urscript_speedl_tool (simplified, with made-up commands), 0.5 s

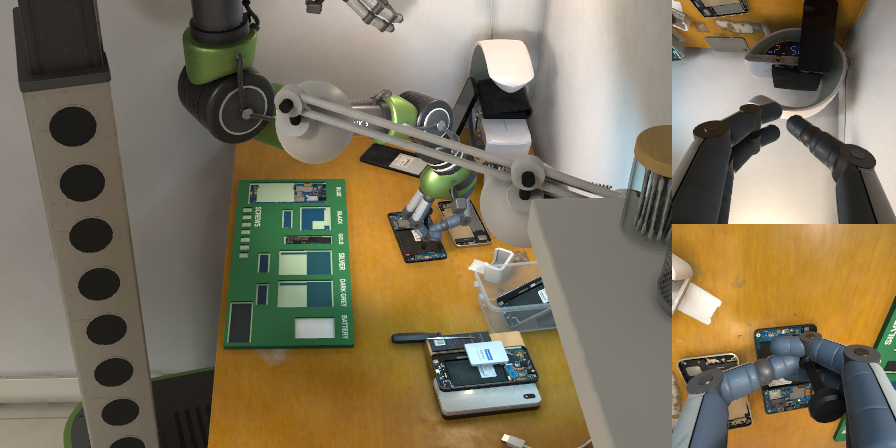R 164 1009 1364, -16 99 -2, -96 -16 -23, 0, tips 0 4 125, 12 -1 128, -12 4 128. L 98 752 1655, 77 64 -8, 8 4 100, 4, tips 0 11 146, 12 -10 147, -12 -10 147. Base. Camera 1054, 0 58 81, 100 0 0

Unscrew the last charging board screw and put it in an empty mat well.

right: speedl(in_tool([0.000, 0.004, -0.014, 0.00, 0.00, 0.00]), a=5)
right: rq_move(255)
right: set_thumb([0.000, 0.000, 0.000])
right: set_index([0.000, 0.000, 0.000])
right: set_middle([0.000, 0.000, 0.000])
left: speedl(in_tool([0.000, 0.000, 0.000, 0.00, 0.00, 0.00]), a=5)
left: rq_move(246)
left: set_thumb([0.000, 0.000, 0.000])
left: set_index([0.000, 0.000, 0.000])
left: set_middle([0.000, 0.000, 0.000])
set_base([0.000, 0.000, 0.000])
